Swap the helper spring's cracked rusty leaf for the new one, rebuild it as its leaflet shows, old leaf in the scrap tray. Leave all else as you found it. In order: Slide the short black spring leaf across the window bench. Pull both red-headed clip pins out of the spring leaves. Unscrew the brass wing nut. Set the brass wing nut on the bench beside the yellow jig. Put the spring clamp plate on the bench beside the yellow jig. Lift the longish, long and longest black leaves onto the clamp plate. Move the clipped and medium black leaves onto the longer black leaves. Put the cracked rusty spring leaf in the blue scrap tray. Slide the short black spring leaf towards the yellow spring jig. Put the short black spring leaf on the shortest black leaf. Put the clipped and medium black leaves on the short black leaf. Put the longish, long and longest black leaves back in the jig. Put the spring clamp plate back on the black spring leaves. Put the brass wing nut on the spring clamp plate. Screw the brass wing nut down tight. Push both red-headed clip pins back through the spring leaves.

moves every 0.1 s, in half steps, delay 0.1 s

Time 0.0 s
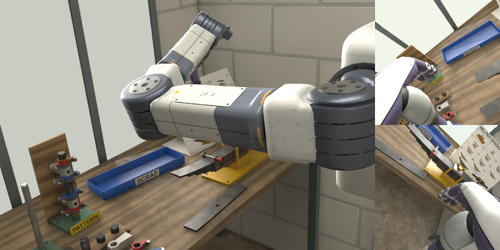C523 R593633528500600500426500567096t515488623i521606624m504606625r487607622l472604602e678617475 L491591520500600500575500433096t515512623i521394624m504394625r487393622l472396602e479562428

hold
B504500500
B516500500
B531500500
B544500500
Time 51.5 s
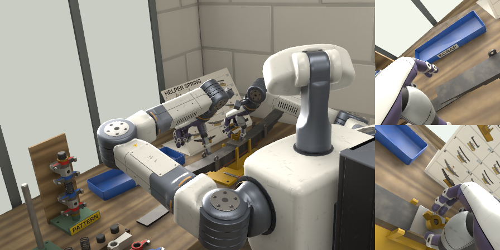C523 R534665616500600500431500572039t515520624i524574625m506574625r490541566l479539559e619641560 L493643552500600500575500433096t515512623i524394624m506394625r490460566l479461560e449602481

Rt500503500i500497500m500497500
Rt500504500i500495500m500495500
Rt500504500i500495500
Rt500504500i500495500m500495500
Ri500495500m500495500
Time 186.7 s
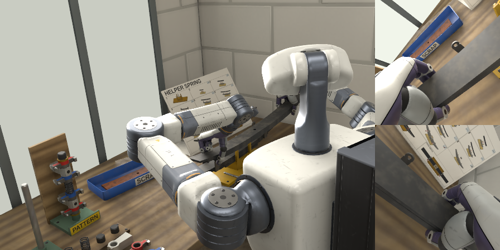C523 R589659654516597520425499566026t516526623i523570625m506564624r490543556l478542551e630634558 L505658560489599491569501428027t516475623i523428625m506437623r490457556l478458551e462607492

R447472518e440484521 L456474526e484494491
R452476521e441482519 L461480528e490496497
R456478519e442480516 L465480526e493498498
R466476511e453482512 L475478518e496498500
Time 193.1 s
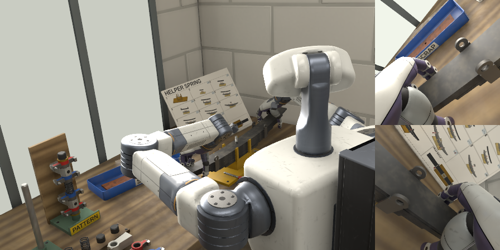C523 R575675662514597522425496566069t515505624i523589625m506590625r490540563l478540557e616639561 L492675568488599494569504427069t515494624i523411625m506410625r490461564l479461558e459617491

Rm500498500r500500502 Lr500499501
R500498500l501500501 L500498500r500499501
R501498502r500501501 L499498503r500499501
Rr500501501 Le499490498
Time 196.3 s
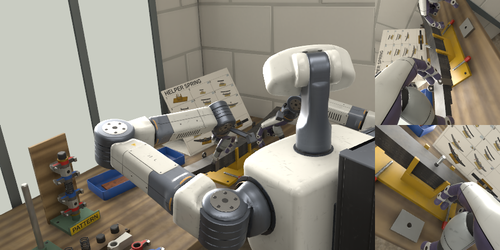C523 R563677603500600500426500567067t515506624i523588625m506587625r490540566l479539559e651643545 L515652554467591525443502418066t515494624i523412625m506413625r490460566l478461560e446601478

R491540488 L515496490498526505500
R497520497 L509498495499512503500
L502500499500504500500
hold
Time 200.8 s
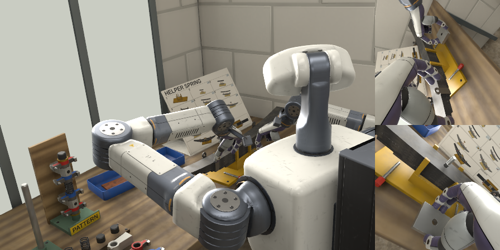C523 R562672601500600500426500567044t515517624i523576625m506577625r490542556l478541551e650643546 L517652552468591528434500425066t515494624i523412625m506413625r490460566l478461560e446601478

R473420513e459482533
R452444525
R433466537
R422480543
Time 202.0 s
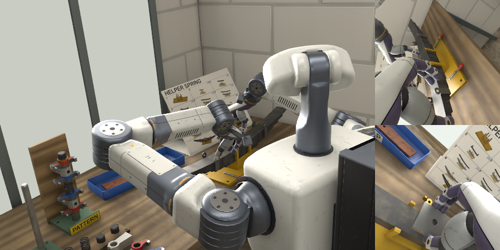C523 R534660616500600500425500567044t515517624i523576625m506577625r490542556l478541551e617642560 L517652552468591528434500425066t515494624i523412625m506413625r490460566l478461560e446601478

R502498499
hold
hold
R500500500
R500502500
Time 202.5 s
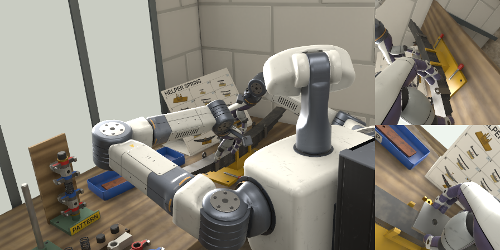C523 R534660616500600500425500567044t515517624i523576625m506577625r490542556l478541551e617642560 L517652552468591528434500425066t515494624i523412625m506413625r490460566l478461560e446601478

R500506500
R500508500
R502510499
R502510499
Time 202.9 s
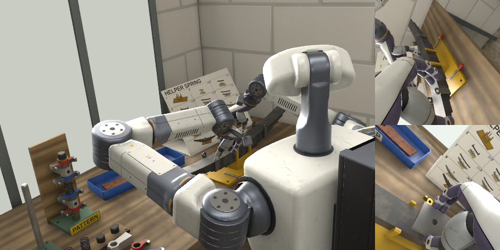C523 R534662617500600500425500567044t515517624i523576625m506577625r490542556l478541551e618643560 L517652552468591528434500425066t515494624i523412625m506413625r490460566l478461560e446601478

R500510500
R500508500
R500510500
R500510500
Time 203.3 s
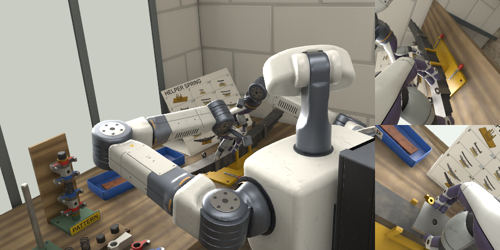C523 R534665617500600500425500567044t515517624i524576625m506577625r490542556l478541551e618644559 L517652552468591528434500425066t515494624i523412625m506413625r490460566l478461560e446601478

R500510500
R500510500
R502510499
R502510499
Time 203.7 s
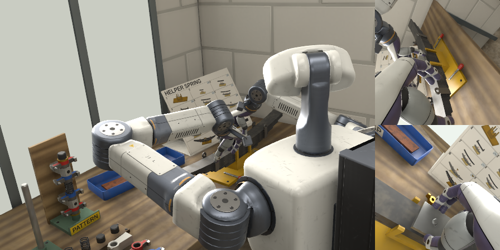C523 R534667617500600500425500567044t515517624i524576625m506577625r490542556l478541551e618645559 L517652552468591528434500425066t515494624i523412625m506413625r490460566l478461560e446601478

R500508500
R500512500
R500516500 L500500500
R500518500
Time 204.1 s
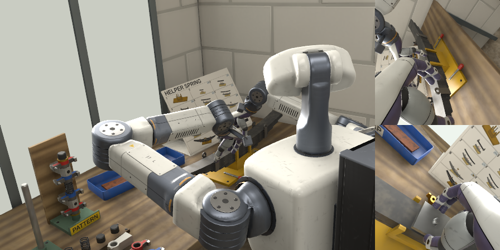C523 R534669616500600500425500567044t515517624i524576625m506577625r490542556l478541551e619646559 L517651552468591528434500425066t515494624i523412625m506413625r490460566l478461560e446601478

R500504500
hold
R500504500
hold
hold
R500498500
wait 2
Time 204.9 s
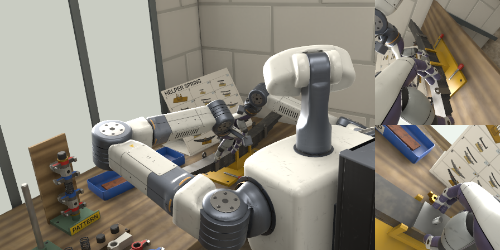C523 R534670616500600500425500567044t515517624i524576626m506576625r490543556l478541551e619646559 L517651552468591528434500425066t515494624i523412625m506413625r490460566l478461560e446601478

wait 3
Rt503527494i499487498r500501499
hold
R500500500t503524495i499488498m499488497
Rt501511498i500495499m500495499
Rt500499500i500501500m500501500r500499500
Rt500497500i500502500m500503500
Rt500496500i500504500m500504500
Rt500493500i500508500m500507500r500500503l500499502
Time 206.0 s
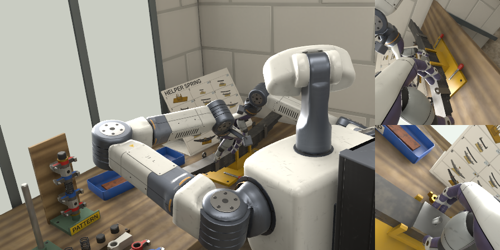C523 R534670616500600500426500567050t515514624i524579625m506580625r490542556l478541551e619646559 L517651552468591528434500425066t515494624i523412625m506413625r490460566l478461560e446601478

Ri500506500m500505500r500499504l500498505
Rt500497500i500503500r500499507l500499504
hold
Rr500499504l501500502
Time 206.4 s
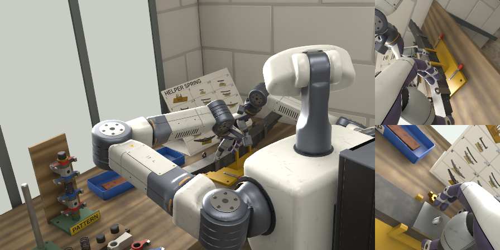C523 R534670616500600500425500567061t515509624i524585626m506584625r490541563l478540556e619646559 L517651552468591528434500425066t515494624i523412625m506413625r490460566l478461560e446601478

Rr500500502
R500498500r500500502l500500502
R500496500l500500502
R500480500r500500501
R499460503
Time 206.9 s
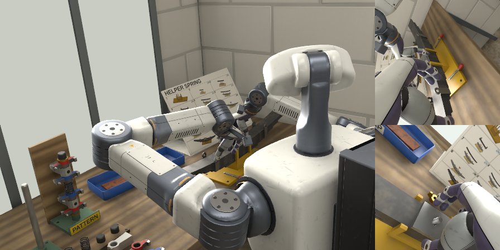C523 R534669616500600500426500567061t515509624i524585626m506584625r490540566l478540558e618646559 L517651552468591528434500425066t515494624i523412625m506413625r490460566l478461560e446601478

R490450513l500500501
R477454528
R459472550
R446492566
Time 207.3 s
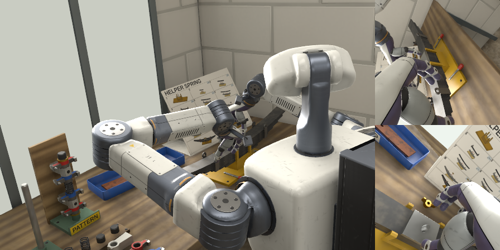C523 R532660619500600500426500567061t515509624i524585626m506584625r490540566l478540559e614642561 L518651552468590528434500425066t515494624i523412625m506413625r490460566l478461560e446601478

R439506575
R439512575
R451532562
R468556540
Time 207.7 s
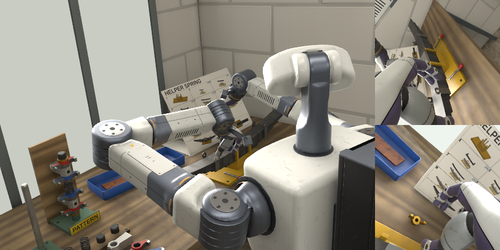C523 R519661635500600499425501566061t515509624i524585626m506584625r490540566l478540559e589633562 L517651552468591528434500425066t515494624i523412625m506413625r490460566l478461560e446601478

R485580521
R495590508
R499580503
R501556502
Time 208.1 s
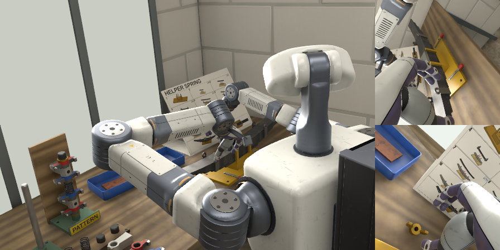C523 R516675639500600500425500567061t515509624i524585626m506584625r490540566l478540559e585637561 L517651552468591528434500425066t515494624i523412625m506413625r490460566l478461560e446601478

R500530500
hold
hold
hold
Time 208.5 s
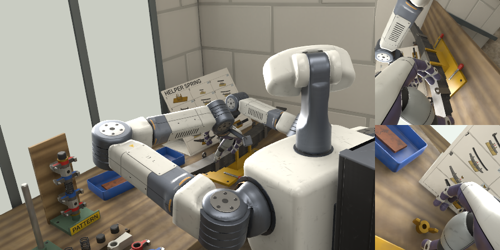C523 R516683639500600500425500567061t515509624i524585626m506584625r490540566l478540559e584641560 L517651552468591528434500425066t515494624i523412625m506413625r490460566l478461560e446601478

hold
R503508501500498500500t500509500i500492500m500495500
R503516501t500511500i500490500
R500526500500498500500t500505500i500495500m500495500
R500530500500496500500t500503500i500496500m500495500
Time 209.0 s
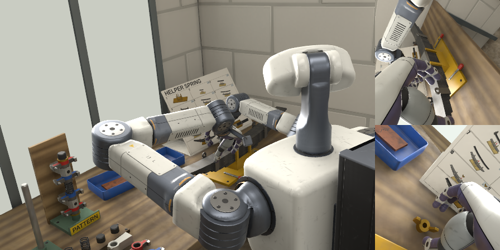C523 R516685639500600500425500566046t515517624i524577626m506580626r490540566l478540559e584642559 L517651552468591528434500425066t515494624i523412625m506413625r490460566l478461560e446601478

R500532500t500498500i500499500m500498500
R500530500t500505499i500496499m500498499
R500526500t500502500i500499500m500497500
R500522500t500507499i499496499m500496499r500500499l501500499
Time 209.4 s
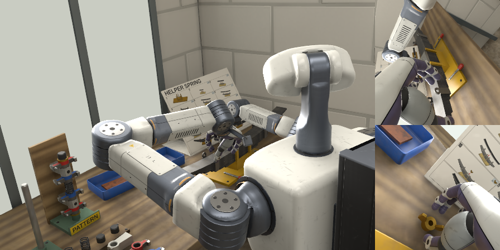C523 R516691639500600500424500565041t515519624i524574625m506576625r490540566l478540559e583644559 L517651552468591528434500425066t515494624i523412625m506413625r490460566l478461560e446601478

R500516500t500499500i500501500m500500501r500500501l501499500
R500510500t500499500m500500501
Rm500500501l500500501
Rm500499499
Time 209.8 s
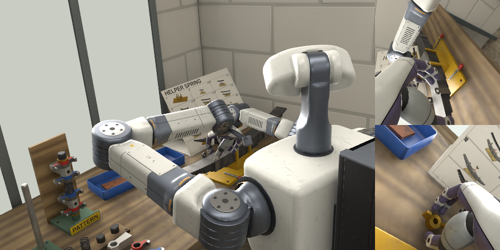C523 R516694639500600500424500565039t515520624i524574625m506575626r490540567l479539559e582645558 L517651552468591528434500425066t515494624i523412625m506413625r490460566l478461560e446601478

Rm500500499r500500499
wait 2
Rt500504500i500496500m500496500
hold
Rt500504500i500496500m500496500
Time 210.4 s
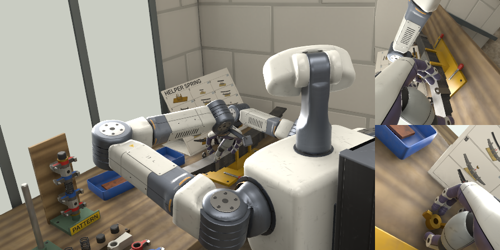C523 R516694639500600500424500565034t515522624i524571625m506571625r490540566l479539560e582645558 L517651552468591528434500425066t515494624i523412625m506413625r490460566l478461560e446601478

Rt500503500i500496500m500496500
Rt499503500i500496500m500496500
Rt499503500i500496500m500496500
Rt500503500i500496500m500496500
